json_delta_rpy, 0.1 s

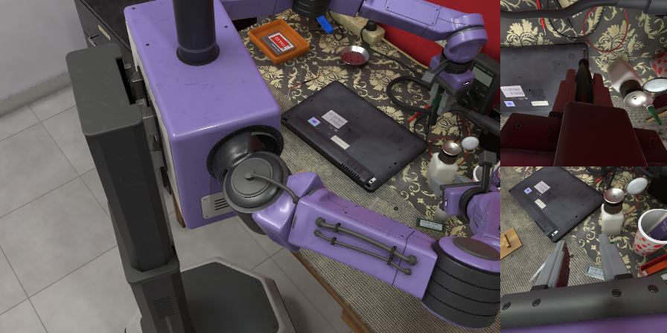R 511 -169 177, 20 79 -58, 97 -24 0, 42. L 637 52 159, -1 0 -100, 13 -99 0, 23. Base. Camera -107 -685 1096, 21 59 -78, 94 -34 -1

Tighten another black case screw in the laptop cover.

{"left": {"rotation": {"roll": 0.0, "pitch": 0.0, "yaw": 11.4}, "grip": 0.00}}
